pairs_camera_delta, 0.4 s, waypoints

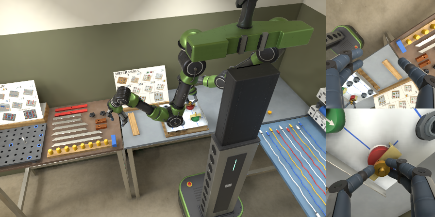R 219 -51 1975, 2 73 69, -86 -33 38, 20, tips 0 -19 144, 12 17 146, -12 20 146. L -267 74 1462, 2 73 68, -88 -30 35, 64, tips 0 41 145, 12 -40 146, -12 -40 146. Base. Camera 1423, -2 -73 -68

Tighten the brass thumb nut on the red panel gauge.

R: position x=+1 y=-2 z=+0 rotation rx=-0.7 ry=-5.8 rz=-4.8 grip=+5 thumb thumb_x=+0 thumb_y=-3 thumb_z=+0 index index_x=+0 index_y=+3 index_z=+0 middle middle_x=+0 middle_y=+3 middle_z=+0 | L: position x=+0 y=+0 z=+0 rotation rx=+0.0 ry=+0.0 rz=+0.0 grip=+1 thumb thumb_x=+0 thumb_y=+0 thumb_z=+0 index index_x=+0 index_y=+0 index_z=+0 middle middle_x=+0 middle_y=+0 middle_z=+0
